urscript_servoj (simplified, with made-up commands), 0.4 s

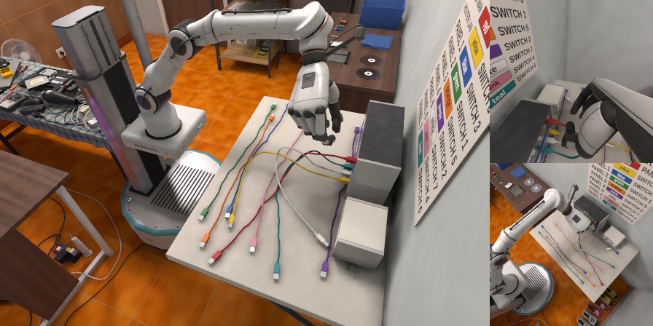R joints 4 35 47 -67 91 78, 817 -197 179, 47 -6 -88, -14 -99 -1, 8, tips 23 45 155, 25 88 157, 9 61 100, -14 58 88, -31 56 78. Torso joints 310. Base. Camera 835 -800 698, -29 62 -73, 93 37 -5
servoj([0.0751, 0.6147, 0.8151, -1.1607, 1.5925, 1.3672])
rq_move(240)
set_thumb([0.023, 0.045, 0.155])
set_index([0.025, 0.088, 0.157])
set_middle([0.009, 0.061, 0.100])
set_ring([-0.014, 0.058, 0.088])
set_little([-0.031, 0.056, 0.078])
set_torso([0.310])
set_base([0.000, 0.000, 0.0000])

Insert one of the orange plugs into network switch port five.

servoj([0.0843, 0.3092, 1.2320, -0.9671, 1.2773, 1.3263])
set_thumb([0.024, 0.045, 0.155])
set_middle([0.009, 0.061, 0.105])
set_ring([-0.014, 0.057, 0.093])
set_little([-0.031, 0.056, 0.084])
set_base([0.000, 0.000, 0.0002])
